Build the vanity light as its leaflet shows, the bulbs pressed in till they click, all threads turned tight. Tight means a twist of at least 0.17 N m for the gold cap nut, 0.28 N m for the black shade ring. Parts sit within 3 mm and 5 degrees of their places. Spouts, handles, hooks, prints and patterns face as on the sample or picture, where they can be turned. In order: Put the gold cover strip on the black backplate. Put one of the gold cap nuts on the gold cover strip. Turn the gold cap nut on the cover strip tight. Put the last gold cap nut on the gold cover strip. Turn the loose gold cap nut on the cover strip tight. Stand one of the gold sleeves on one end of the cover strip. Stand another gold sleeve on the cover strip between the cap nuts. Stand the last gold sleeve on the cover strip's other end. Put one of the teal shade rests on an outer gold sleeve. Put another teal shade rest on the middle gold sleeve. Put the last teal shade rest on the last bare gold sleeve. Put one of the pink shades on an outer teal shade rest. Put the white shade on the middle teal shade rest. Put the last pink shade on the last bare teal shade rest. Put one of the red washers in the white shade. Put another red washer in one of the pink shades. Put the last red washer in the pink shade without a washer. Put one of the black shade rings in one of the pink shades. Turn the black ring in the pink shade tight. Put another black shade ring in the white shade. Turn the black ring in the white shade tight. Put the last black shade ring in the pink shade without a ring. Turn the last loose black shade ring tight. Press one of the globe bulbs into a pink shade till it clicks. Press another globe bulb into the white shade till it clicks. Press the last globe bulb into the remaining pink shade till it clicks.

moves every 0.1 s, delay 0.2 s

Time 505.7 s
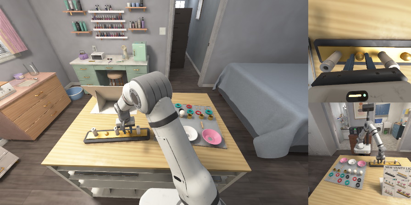C539 R454663369500600500403500474032e497543315

hold
R500500500500500500486
hold
hold
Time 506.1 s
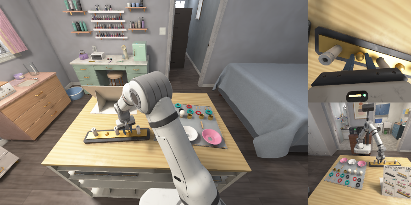C539 R454663369500600500410500456029e497543315

hold
hold
R500500500500500500495
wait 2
R500500500500524500500
R500500500500547500500
R500500500500556500500
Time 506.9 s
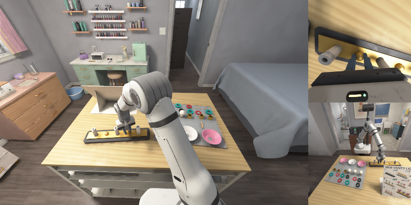C539 R454663369500600500409500459022e497543315

R500500500500557500500
R500500500500557500500
R500500500500557500500
R500500500500557499500
